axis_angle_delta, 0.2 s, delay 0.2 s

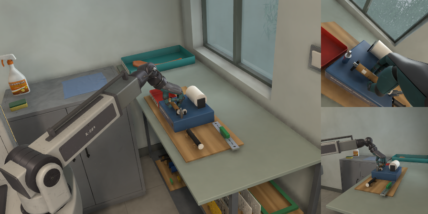R 651 339 93, 0 0 -100, 100 -4 0, 27, tips 15 26 122, 23 70 123, 6 67 123, -8 31 79, -18 32 71. Camera 218 -816 787, 26 83 -49, 93 -36 -11

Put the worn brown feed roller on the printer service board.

gripper: 1.4; thumb: 0.0 0.6 0.0; index: 0.0 -0.7 0.0; middle: 0.0 -1.0 0.0; ring: 0.0 0.0 0.0; little: 0.0 0.0 0.1
